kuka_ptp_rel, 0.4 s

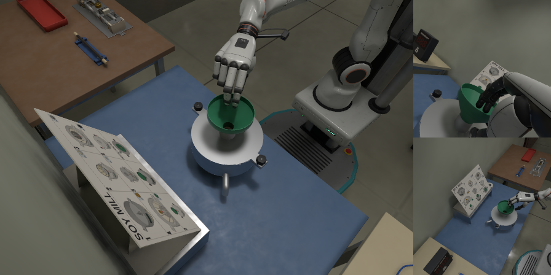R joints 39 -2 118 54 74 -125, 574 -112 240, 39 28 -88, 78 41 48, 44, tips 22 33 177, 33 99 178, 9 99 178, -14 57 91, -30 56 84. Torso joints 344. Base. Camera 1032 284 888, -37 -42 -83, -78 62 4

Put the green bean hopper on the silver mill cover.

PTP_REL {A1 -0.02, A2 -0.17, A3 -0.03, A4 -0.11, A5 0.04, A6 0.22}
GRIP(56.4)
SET_thumb({thumb_x 0.2, thumb_y -8.7, thumb_z 0.0})
SET_index({index_x -0.5, index_y 8.2, index_z -0.3})
SET_middle({middle_x -0.2, middle_y 8.8, middle_z 0.1})
SET_little({little_x -0.3, little_y -0.1, little_z 1.2})
